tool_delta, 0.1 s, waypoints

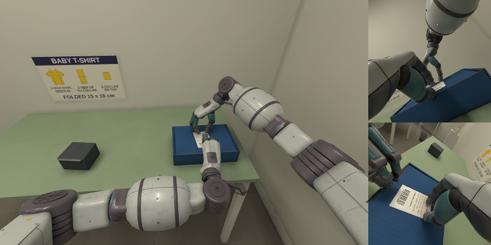R 96 507 660, 0 100 0, -100 0 -7, 24, tips 22 36 153, 30 81 155, 6 81 154. L 108 498 517, -2 59 81, 4 81 -59, 17, tips 21 -39 153, 30 -77 155, 6 -77 155. Base. Head -5 35. Camera 1382, 0 57 82, 100 0 0

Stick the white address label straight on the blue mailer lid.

R499494503500500506507t499493501i500501500m500500500 L500500501501500500499t500500500i500501500 B500500500 E498501
